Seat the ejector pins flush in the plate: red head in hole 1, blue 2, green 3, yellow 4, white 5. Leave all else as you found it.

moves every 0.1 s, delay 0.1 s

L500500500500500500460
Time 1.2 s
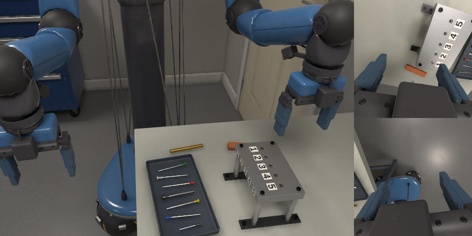C538 R435611346500600500402500479094e429568425 L567602371500600500402500479094e546565445

L496502500500498500460
L490506500500496500460
L481510500500491501460
L473511500501485501460
L464511500502478501465
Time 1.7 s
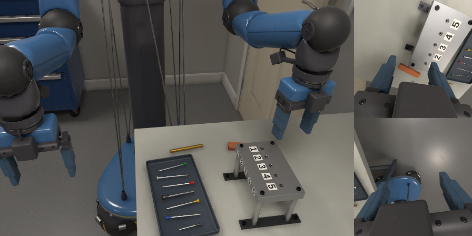C538 R435612346500600500402500479094e429568424 L560606371499600501406499466047e542567446

L456511501502474501500
L451511501504472502500
L448511500505471503500
L446514500505471504500
L445517500505471506500
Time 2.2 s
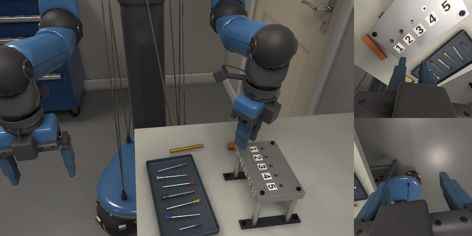C538 R435612346500600500402500479094e429568424 L532613371493600507437501423026e533567446

L446520499505471508500
L449523497504471509500
L454527496502471509500
L459529495501471508500
L467528495500474508500
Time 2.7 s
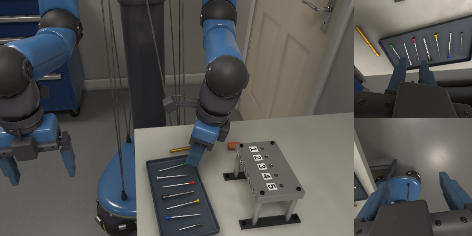C538 R435612346500600500402500479094e429568424 L505626369475597505487502401026e527567446

L476525495498477507500
L485519496498482506500
L494513498499488504500
L498508498499493503500
L500503499
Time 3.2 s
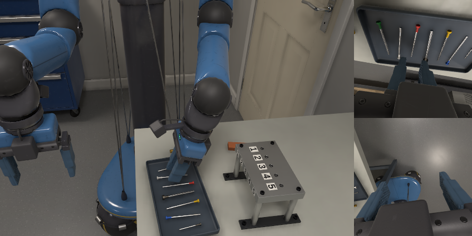C538 R435612346500600500402500479094e429568424 L498636368466594495516501401026e526569449

hold
hold
L500501500500500500487
L500507501500501500500
L500514502
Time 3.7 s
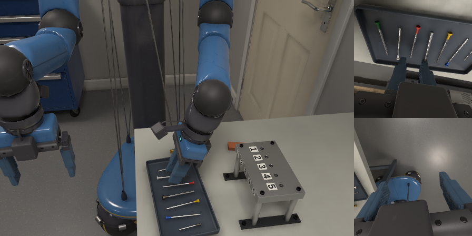C538 R435612346500600500402500479094e429568424 L498637368466594495516500401026e527569449

L500516503
L500515502
L500513501
L500511501
L500506500
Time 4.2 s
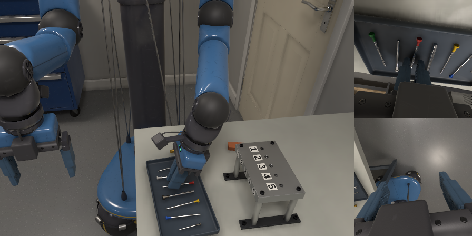C538 R435612346500600500402500479094e429568424 L498645368466594495515500401013e526568448

L500502500
hold
L500501500500500499487
hold
hold
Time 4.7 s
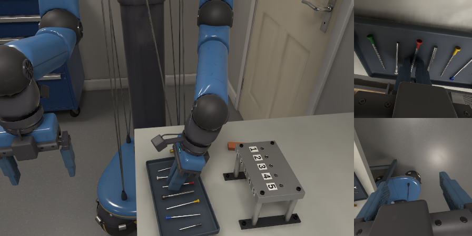C538 R435612346500600500402500479094e429568424 L498646368467594495515500401013e526568447

hold
hold
hold
hold
hold
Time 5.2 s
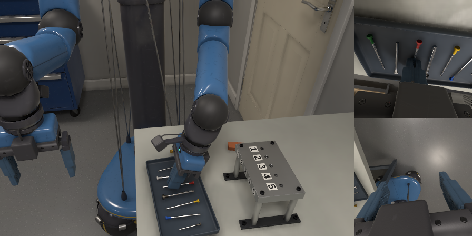C538 R435612346500600500402500479094e429568424 L498646368467594495515500401002e526568447

L503494501500501497500
L507487501500503493500
L516480501501506487500
L526476502502508482500
L535471503501511477500
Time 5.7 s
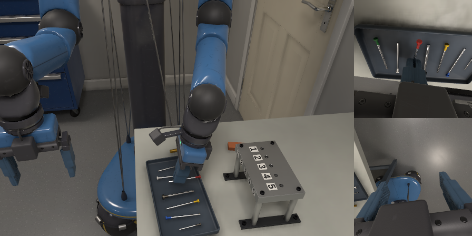C538 R435612346500600500402500479094e429568424 L505638369484599498507499400002e525569448

L541468503500513474500
L543465503499513472500
L542464504497512471500
L541464505496512471500
L542466506495512471500
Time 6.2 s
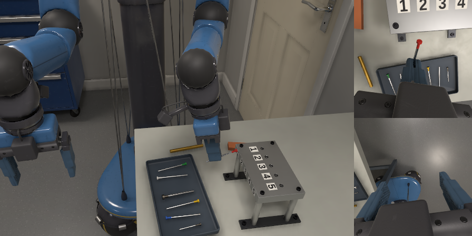C538 R435612346500600500402500479094e429568424 L527619371533594491482497402002e524571454

L543472508494512471500
L544479509493512471500
L540488508493512474500
L532496507493510478500
L519501504494507484500
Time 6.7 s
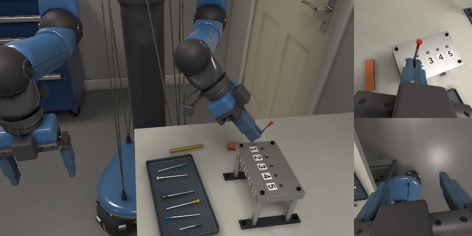C538 R435612346500600500402500479094e429568424 L549610375569566470461499408002e526577470

L508503502496505489500
L503503501
hold
hold
hold
R500499501 L502504500
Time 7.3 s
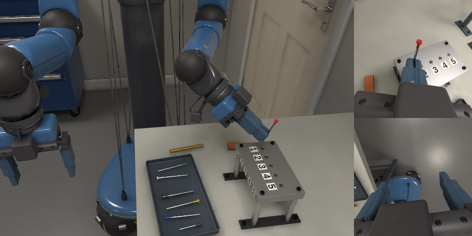C538 R435612346500600500402500479094e429568424 L551611375574558465457500410002e527578474

L503508499499500499500
L502508499
L500506500500500500500
L499503500
L499502500
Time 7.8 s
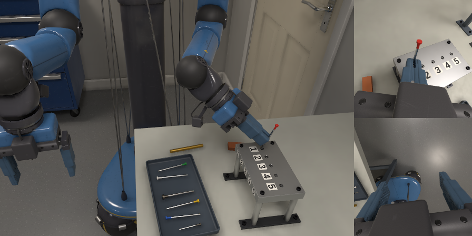C538 R435611346500600500402500479094e429568425 L552615375574557465457500410002e527578474

L499502501
hold
L501501500
hold
L502501499500500499500
L502501499499500497500
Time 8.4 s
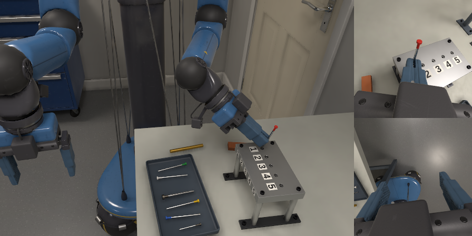C538 R435611346500600500402500479094e429568425 L552615375574557465457500410002e527578473

L500501500497500493500
L498500501495500490500
L497501501494500489500
L497501501495500490500
L498501501497500494500
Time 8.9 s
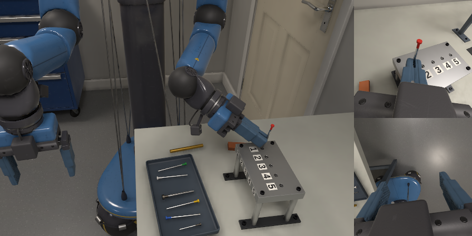C538 R435611346500600500402500479094e429568425 L551615375582541461457500410002e526578474

L498502501499500497500
hold
hold
hold
L499499500499500500510
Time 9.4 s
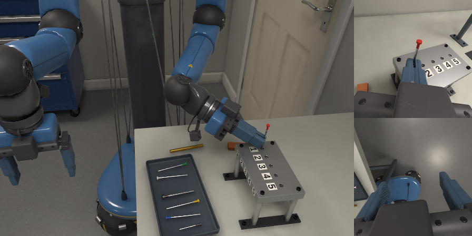C538 R435611346500600500402500479094e429568425 L551616376584536460457500410002e525578473

L499499500499500500506
R500500500 L499500500
L500501500
L500502500500500500518
hold
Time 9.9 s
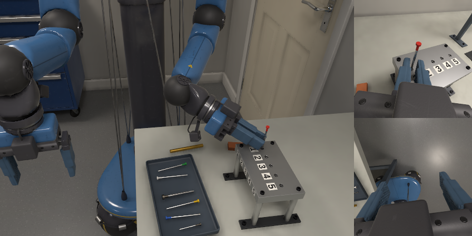C538 R435612346500600500402500479094e429568425 L551616375584536460457500410007e525578473

hold
L500500501
hold
hold
hold
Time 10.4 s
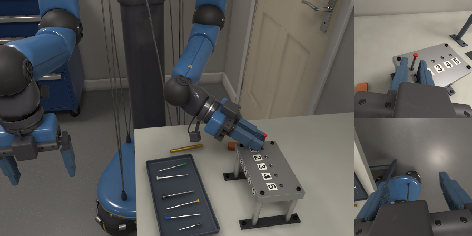C538 R435611346500600500402500479094e429568424 L551617376584536460457500410020e525578473

hold
hold
hold
hold
hold
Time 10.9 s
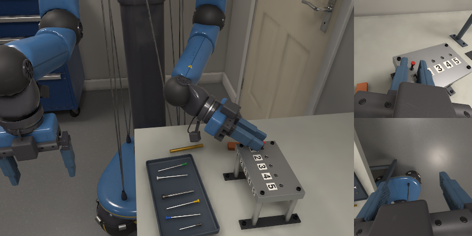C538 R435611346500600500402500479094e429568424 L551617376584536460457500410020e525578473

hold
hold
hold
hold
L496495499501499503500
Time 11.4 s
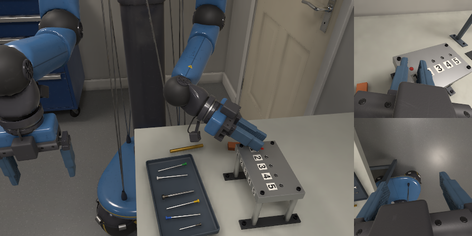C538 R435612346500600500402500479094e429568424 L551617376584536460457500410020e525578473

L490490496503497506500
L482491489504494511500
L475495482504491516500
L468500475505488521500
L463505471505486524500
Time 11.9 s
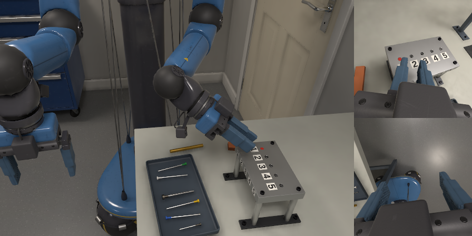C538 R435611346500600500402500479094e429568425 L539614368577558474470497405020e520573459

L461506471504485526500
L460505473503486528500
L459504473501486528500
L458503474499486527500
L463503477498488525500
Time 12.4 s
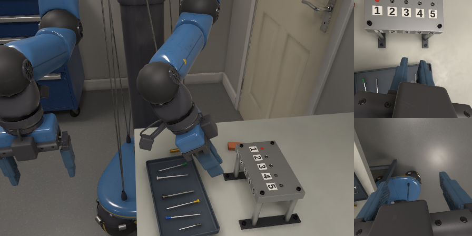C538 R435611346500600500402500479094e429568425 L517617353543590494500493400020e514555432

L470503480498490521500
L480503486499493516500
L490502493499496511500
L496501497499498506500
hold
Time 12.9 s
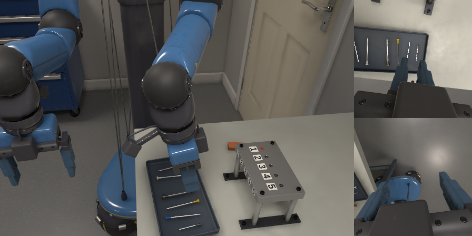C538 R435612346500600500402500479094e429568425 L507618346519598496514493401020e515548425

hold
hold
L500501500
R500504500e500505500 L500505500e501507502
R500512500e500512500 L500512501e501515502
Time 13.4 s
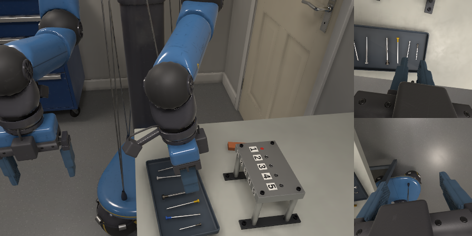C538 R435612346500600500402500479094e429569424 L507619346519598496514493401020e515549425

R500519500e500519500 L501519501e501520501
R500524500e500521501 L500524500e500521500
R500526500e500522501 L500526499e500520499
R500524500e500521501 L500524500e500521500
R500521501e500521500 L500520500e501522501
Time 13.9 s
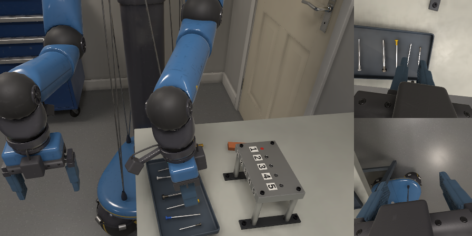C538 R435625346500600500402500479094e429580425 L507632346519598496514493401020e515560425

R500518501e500521500 L500518500e501522501
R500514500e500520499 L500514500e501523502
R500507500 L500507500e501514502
Le500503501
hold
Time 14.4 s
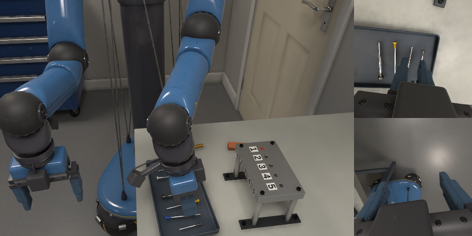C538 R435631346500600500402500479094e429588424 L507638346519598496514493401020e515569425

hold
hold
L500506502500500500489
L500513504
L501515504500501500500
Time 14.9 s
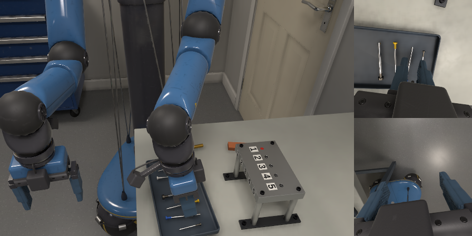C538 R435631346500600500402500479094e429588425 L507641347519598496514493401020e515569426

L501513502
L500511501
L500509500
L500506500
hold
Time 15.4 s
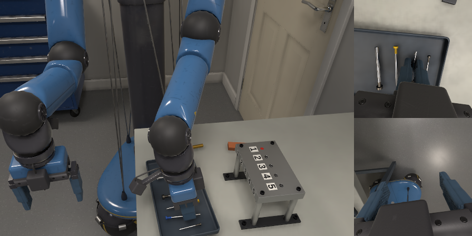C538 R435631346500600500402500479094e429588425 L507646347519598496513493401009e515568425

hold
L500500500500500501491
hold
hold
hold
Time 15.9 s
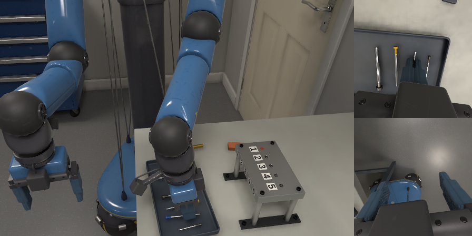C538 R435631346500600500402500479094e429588425 L507646347518598496513493401002e515568425

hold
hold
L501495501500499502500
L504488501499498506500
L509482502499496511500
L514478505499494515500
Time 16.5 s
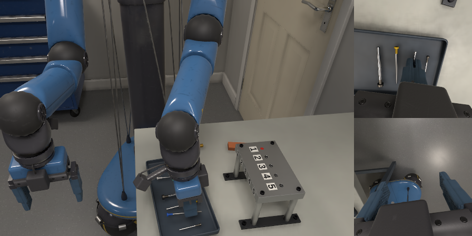C538 R435632346500600500402500479094e429588424 L509642348509599495517494402003e519573429

L519473508497491520500
L523469509496489523500
L524466510495489524500
L524465511493489525500
L525465513491489525500
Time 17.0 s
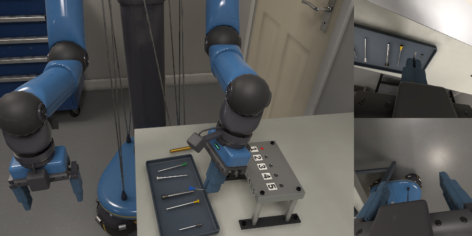C538 R435631346500600500402500479094e429588425 L521624353469594483538496408002e535584441

L527467515490489524500
L532472517489488524500
L537478519488488523500
L539486520488488521500
L539493519488488519500
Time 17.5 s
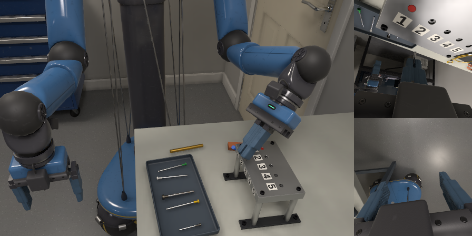C538 R435631346500600500402500479094e429588424 L540611363441567455559498419002e545593460

L533499515488489516500
L525504511490491513500
L515506507493494510500
L508505504495496506500
L503503502497498503500
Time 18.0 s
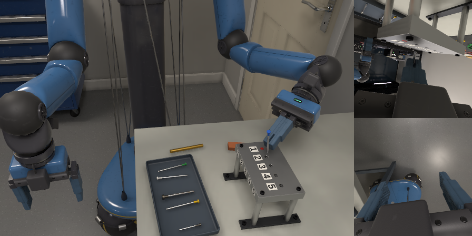C538 R435631346500600500402500479094e429588425 L552612368436544437570500429002e545596471

hold
hold
L499503498
L498505497500501500500
L498505498
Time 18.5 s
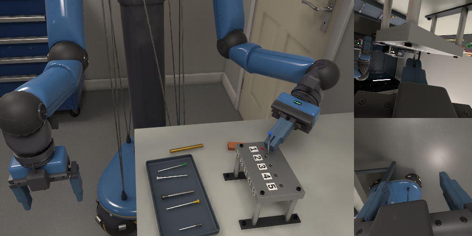C538 R435631346500600500402500479094e429588425 L551613368436543437570500429002e545596471

L500505500
hold
L501502502
L500502501
hold
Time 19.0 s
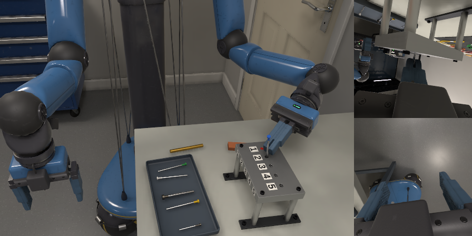C538 R435631346500600500402500479094e429588425 L551615368435543437570500429002e545597471

L499502500
L499502499
L498502499499500501500
L498502499498500502500
L500502500495500505500
L502501501493500508500
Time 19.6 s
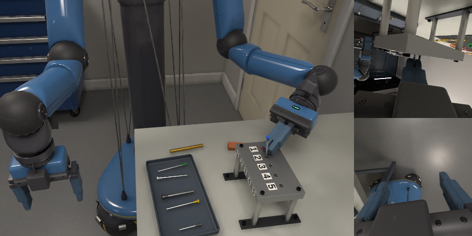C538 R435631346500600500402500479094e429588425 L551615367434539435570499429002e545597472

L502501502492500509500
L502502502493500508500
L502502502495500505500
L501502502497500502500
L501502501499500501500
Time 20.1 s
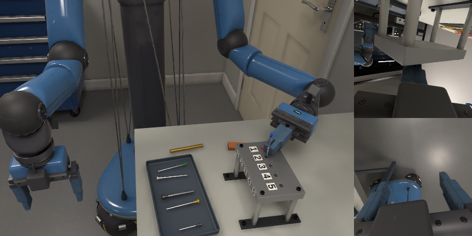C538 R435631346500600500402500479094e429588425 L552615368430520431570499429002e546597473

hold
hold
L501500501
L501499501
L500497501
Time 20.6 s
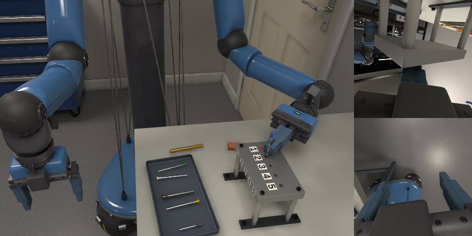C538 R435632346500600500402500479094e429588425 L552615368430519431570500428002e546597473

L501496501
hold
hold
L500497501
hold
